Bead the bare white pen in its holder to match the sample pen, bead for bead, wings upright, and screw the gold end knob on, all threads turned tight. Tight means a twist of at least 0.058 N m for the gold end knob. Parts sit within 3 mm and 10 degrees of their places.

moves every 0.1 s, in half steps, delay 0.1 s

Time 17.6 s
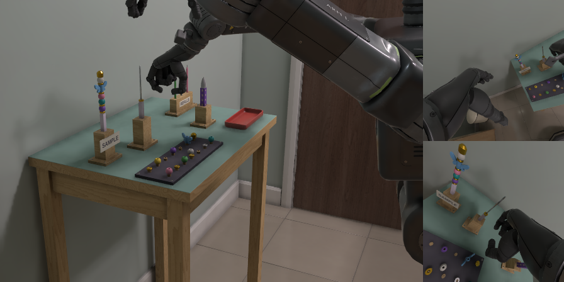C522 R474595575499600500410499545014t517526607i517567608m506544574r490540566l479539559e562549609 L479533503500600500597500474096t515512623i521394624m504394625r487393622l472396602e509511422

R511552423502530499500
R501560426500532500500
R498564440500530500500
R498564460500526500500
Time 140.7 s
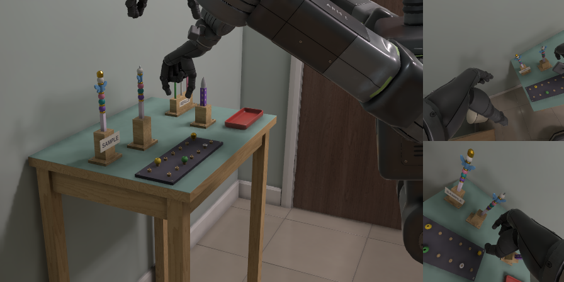C522 R480594574500600500409500541022t515521624i515574625m506543574r490540566l479539559e567530608 L479533503500600500597500474096t515512623i521394624m504394625r487393622l472396602e509511422

R533572518500502500500t500498500r500501500
R528564515t500502500i500498500
R519550509t500504499i500495499
R512540506t500501500i500499500
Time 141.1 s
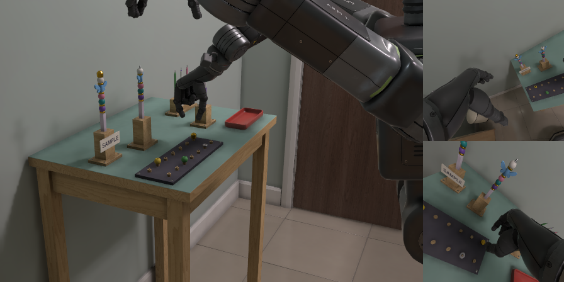C522 R487609578500600500409500542019t515523624i515569625m506543574r490540566l479539559e571538613 L479533503500600500597500474096t515512623i521394624m504394625r487393622l472396602e509511422

R507526503t500501500i500499500
R503514500t501505499i501496499m500500498r500500498l500501499
R502504499t500499500i500501500m500500501r500499500l500500501
Rt500503499i500496499m500500499r500500499l500501500
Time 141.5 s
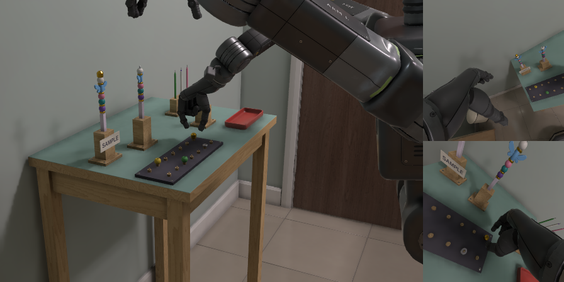C522 R489616579500600500409500542014t515526624i515567625m506543573r490541566l479539559e571541614 L479533503500600500597500474096t515512623i521394624m504394625r487393622l472396602e509511422

Rt500503500i500497500m500500498r500500498l501501498
Rm500500497r500500497l501500497
Rt500498501i499503501m500500499r500500499l501500500
Rm500500502r500500502l500500502
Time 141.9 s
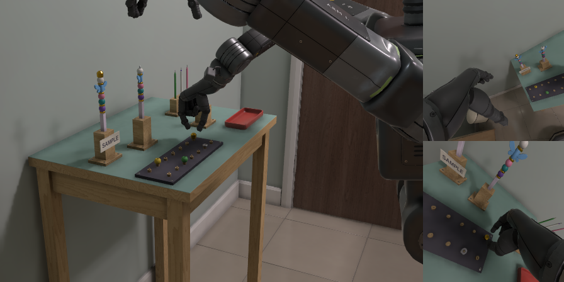C522 R489617579500600500409500542008t515530624i516563625m507543571r490540563l479540557e571541614 L479533503500600500597500474096t515512623i521394624m504394625r487393622l472396602e509511422

Rr500500502l500500502
Rm500500502r500500502
Rm500500502
Rr500500501
hold
R502502499
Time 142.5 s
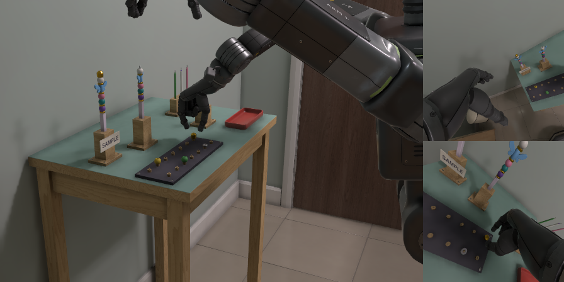C522 R489616579500600500409500542014t515526624i515567626m507543574r490540566l479539559e571541614 L479533503500600500597500474096t515512623i521394624m504394625r487393622l472396602e509511422

R502508499
R500514497
R500516497
R503516498
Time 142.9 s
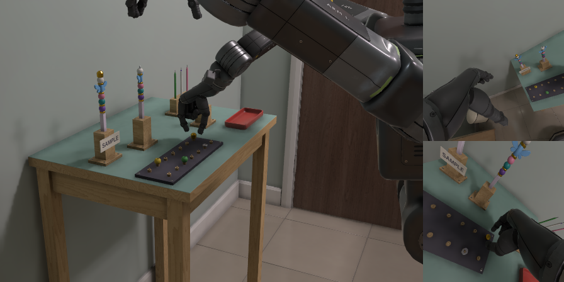C522 R489619579500600500409500542014t515526624i515567626m507543574r490540566l479539559e571542614 L479533503500600500597500474096t515512623i521394624m504394625r487393622l472396602e509511422

R503514498e492502496
R500510497
hold
R502500499
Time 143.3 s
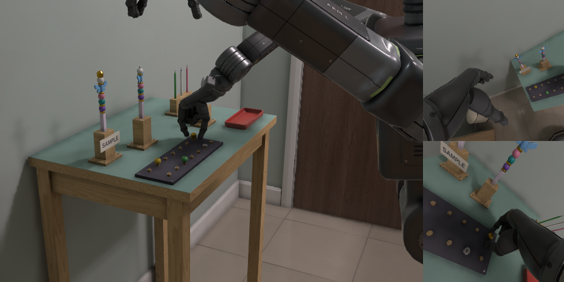C522 R489622579500600500409500542014t515526624i515567626m507543574r490540566l479539559e570543613 L479533503500600500597500474096t515512623i521394624m504394625r487393622l472396602e509511422

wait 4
Rt500504500i500495500
Rt500506500i501494500
Ri501494500
Rt500505500i501494500
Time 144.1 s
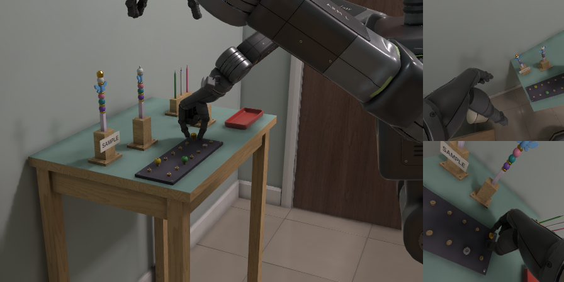C522 R489622579500600500409500542009t515529625i515564626m507543575r490540566l479539559e570543613 L479533503500600500597500474096t515512623i521394624m504394625r487393622l472396602e509511422

Rt500505500i500494500
Rt500505500i500494500
Rt500504498i500496498m500500499
Rt501505498i501494498m500500497r500500497l500500498
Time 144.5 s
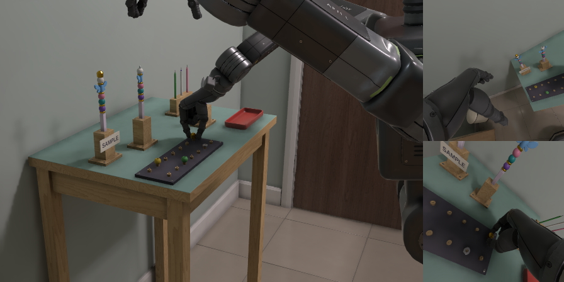C522 R489622579500600500409500542004t515533625i515560627m507543575r490540566l479539559e570543613 L479533503500600500597500474096t515512623i521394624m504394625r487393622l472396602e509511422

hold
Rt501507499i501493499m500500497r500500497l500500497
Rm500500497r500500497
Rm500500497r500501498l500501498
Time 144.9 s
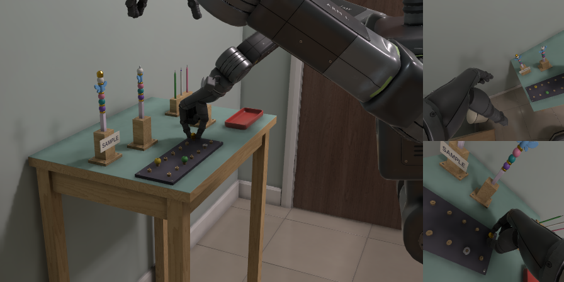C522 R489622579500600500409500542003t515533624i516559626m507543572r490540563l479539557e570543613 L479533503500600500597500474096t515512623i521394624m504394625r487393622l472396602e509511422

Ri501494498
hold
hold
R500494497
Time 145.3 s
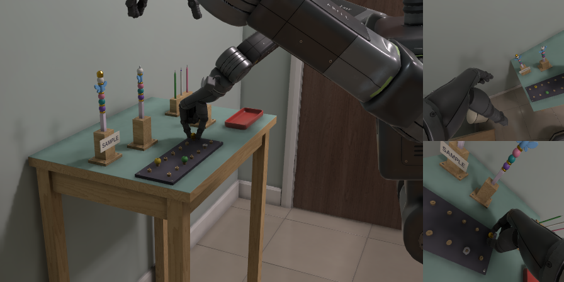C522 R489622579500600500409500542003t515533625i516559626m507543569r490541561l478540555e570543613 L479533503500600500597500474096t515512623i521394624m504394625r487393622l472396602e509511422

R500490497
R500480497
R500470497
R500456497
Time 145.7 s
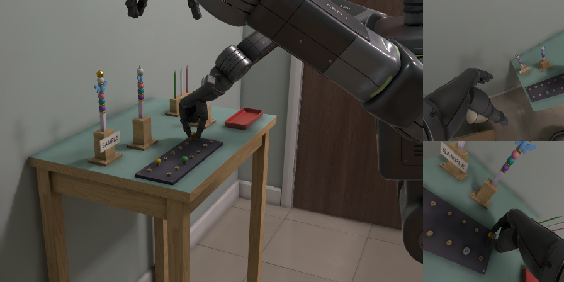C522 R489620579500600500409500542003t515533625i516559626m507543569r490541561l478540555e570542613 L479533503500600500597500474096t515512623i521394624m504394625r487393622l472396602e509511422

R499444496
R491426494
R482416488
R474404484e491456484
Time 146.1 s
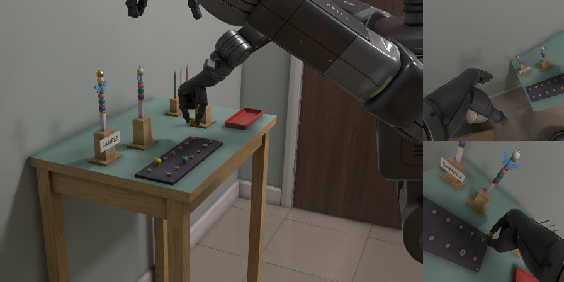C522 R488609579500600500409500542003t515533625i516559626m507543569r490541561l478540555e572538613 L479533503500600500597500474096t515512623i521394624m504394625r487393622l472396602e509511422

R470398482e486448478
R467394482
R467396482
R463398482500498500500
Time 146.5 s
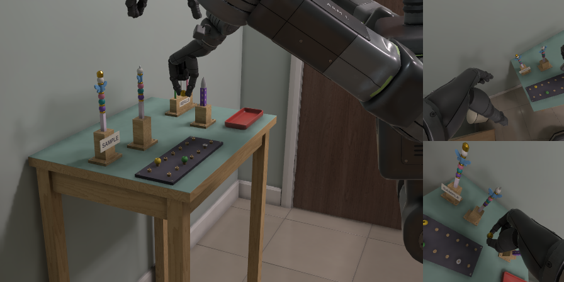C522 R481589576500600500409500542003t515533625i516559626m507543569r490541561l478540555e569528609 L479533503500600500597500474096t515512623i521394624m504394625r487393622l472396602e509511422

R457398484
R445412488
R431432493
R426460499
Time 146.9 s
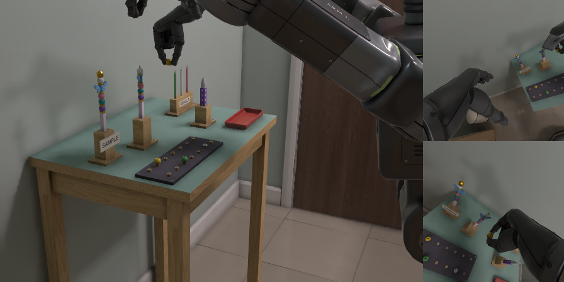C522 R472569573500600500409500541003t515533625i516559626m507543569r490541561l478540555e564521602 L479533503500600500597500474096t515512623i521394624m504394625r487393622l472396602e509511422

R431484503
R447502506
R464510504
R482510503
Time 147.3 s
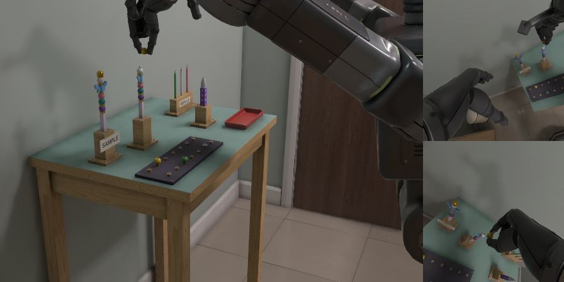C522 R457564573501600500409501541003t515533625i516559626m507543569r490541561l478540555e553521594 L479533503500600500597500474096t515512623i521394624m504394625r487393622l472396602e509511422

R494506499
R502502499
hold
hold
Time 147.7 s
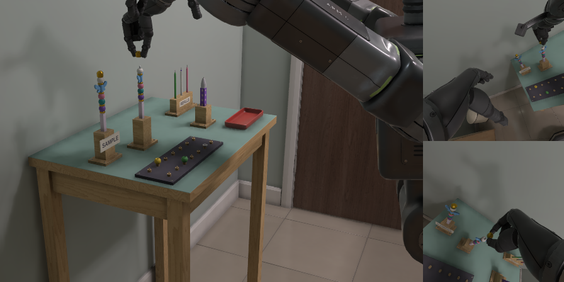C522 R455566574500600500409500541003t515533625i516559626m507543569r490541561l478540555e551522593 L479533503500600500597500474096t515512623i521394624m504394625r487393622l472396602e509511422

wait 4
R502500499
R503504500
R504508502
R504508502
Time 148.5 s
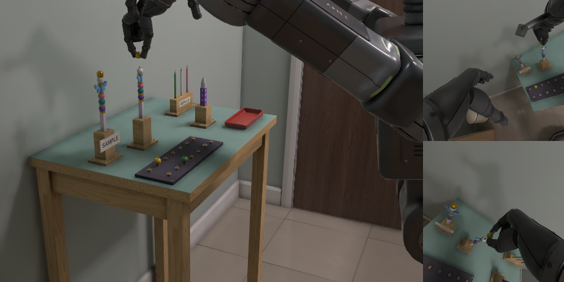C522 R455567574500600500409500541003t515533625i516559626m507543569r490541561l478540555e552523593 L479533503500600500597500474096t515512623i521394624m504394625r487393622l472396602e509511422

R504508502
R503508500e499498498
R502510499
R502508496
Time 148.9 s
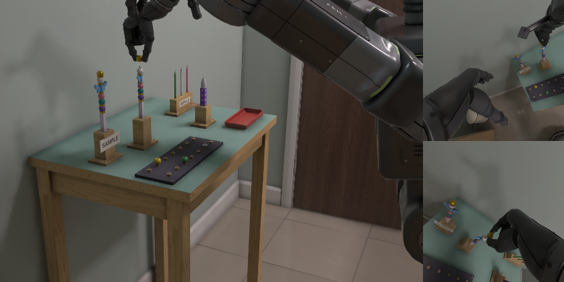C522 R455570575500600500409500542003t515533625i516559626m507543569r490541561l478540555e552523594 L479533503500600500597500474096t515512623i521394624m504394625r487393622l472396602e509511422

R503508498
R502504499t499506498m500500499r500500499
R502504499
hold
